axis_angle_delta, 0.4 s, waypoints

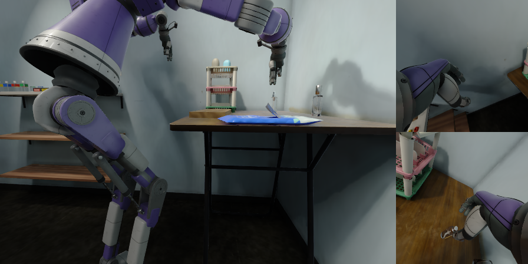R 595 -425 913, -1 0 -100, 97 24 0, 52, tips 15 13 125, 24 81 126, 6 80 125, -10 40 66. L 525 228 1102, 0 0 -100, -82 -57 0, 43, tips 15 -18 124, 24 -75 125, 6 -76 125, -10 -40 66. Base. Camera -369 -665 806, 80 58 -16, 59 -81 0

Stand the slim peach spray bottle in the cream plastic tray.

right position: -0.2 -1.0 -2.1; rotation: -0.96 -0.08 -0.28 0.2; thumb: 0.0 -0.1 0.0; ring: 0.0 0.0 0.0
left position: 0.0 0.0 0.0; gripper: 4.3; thumb: 0.0 0.0 0.0; middle: 0.0 0.0 0.0; ring: 0.0 0.0 0.0
base: 0.0 0.0 0.0
